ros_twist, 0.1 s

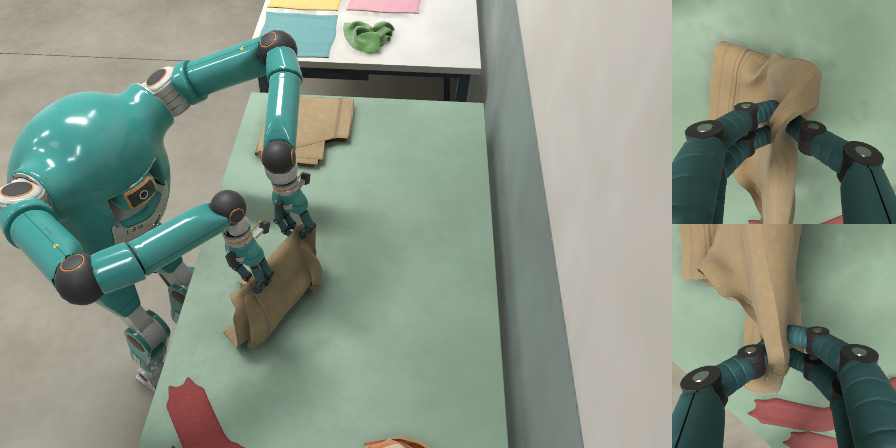R 541 -45 959, 14 0 -99, 99 0 14, 2, tips 0 -12 145, 12 7 146, -12 6 147. L 537 129 955, 14 0 -99, 99 1 14, 3, tips 0 8 144, 12 -11 147, -12 -13 146. Base. Camera 1157 -623 2099, -37 54 -75, 84 54 -3

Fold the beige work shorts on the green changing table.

right_twist: {linear: {x: 0.066, y: -0.006, z: -0.063}, angular: {x: 0.04, y: 0.13, z: -0.01}}
right_gripper: {position: 0.000}
right_thumb: {thumb_x: 0.000, thumb_y: 0.000, thumb_z: 0.000}
right_index: {index_x: 0.000, index_y: 0.000, index_z: 0.000}
right_middle: {middle_x: 0.000, middle_y: 0.000, middle_z: 0.000}
left_twist: {linear: {x: 0.060, y: -0.003, z: -0.063}, angular: {x: 0.02, y: 0.11, z: 0.00}}
left_gripper: {position: 0.000}
left_thumb: {thumb_x: 0.000, thumb_y: 0.000, thumb_z: 0.000}
left_index: {index_x: 0.000, index_y: 0.000, index_z: 0.000}
left_middle: {middle_x: 0.000, middle_y: 0.000, middle_z: 0.000}
cmd_vel: {linear: {x: 0.000, y: 0.000}, angular: {z: 0.00}}
